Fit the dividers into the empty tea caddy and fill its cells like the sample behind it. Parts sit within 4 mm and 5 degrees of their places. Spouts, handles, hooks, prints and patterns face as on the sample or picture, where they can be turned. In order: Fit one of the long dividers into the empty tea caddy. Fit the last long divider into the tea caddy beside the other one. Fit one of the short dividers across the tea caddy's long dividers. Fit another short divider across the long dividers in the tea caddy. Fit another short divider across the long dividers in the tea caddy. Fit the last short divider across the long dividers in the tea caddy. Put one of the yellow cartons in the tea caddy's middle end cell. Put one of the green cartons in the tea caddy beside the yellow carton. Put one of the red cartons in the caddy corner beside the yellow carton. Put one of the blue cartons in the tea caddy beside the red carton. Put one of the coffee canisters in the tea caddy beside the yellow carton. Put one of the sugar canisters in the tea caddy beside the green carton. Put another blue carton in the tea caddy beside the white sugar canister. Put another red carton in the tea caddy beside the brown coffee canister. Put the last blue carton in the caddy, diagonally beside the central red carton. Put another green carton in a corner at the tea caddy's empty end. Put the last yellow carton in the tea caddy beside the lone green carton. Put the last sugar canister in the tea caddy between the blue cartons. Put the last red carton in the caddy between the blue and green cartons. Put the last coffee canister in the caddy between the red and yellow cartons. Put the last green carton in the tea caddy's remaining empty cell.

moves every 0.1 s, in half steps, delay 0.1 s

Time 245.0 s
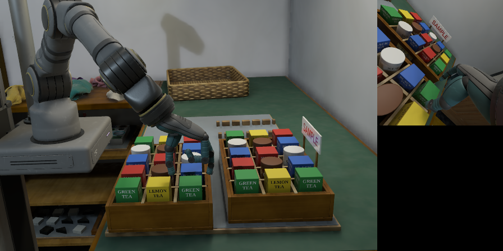C518 R496574414499600500600501497041t513503605i512577606m506537562e430508476

R461390500
R452400501
R457424501
R470450501
R483474500
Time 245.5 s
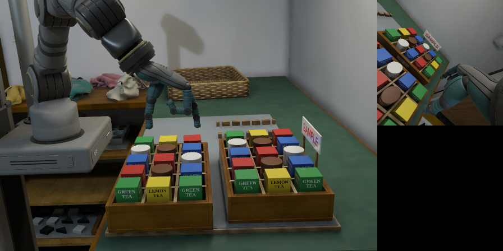C518 R489551414499600500600501497050t513497604i512582605m506537562e425501480

hold
hold
hold
hold
hold
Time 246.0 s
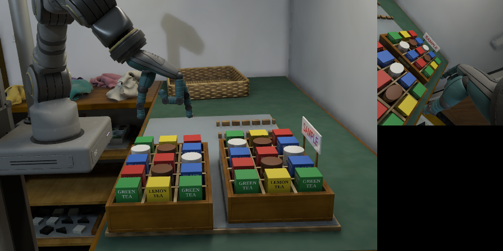C518 R486548414499600500600501497050t513497604i512582605m506537562e424500481

hold
hold
hold
hold
hold
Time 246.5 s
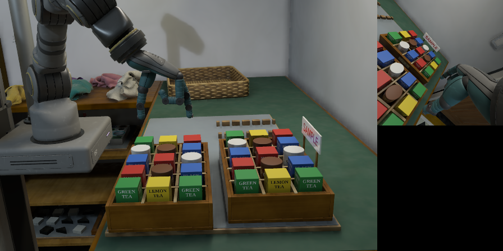C518 R486548414499600500600501497050t513497604i512582605m506537562e424500481

done
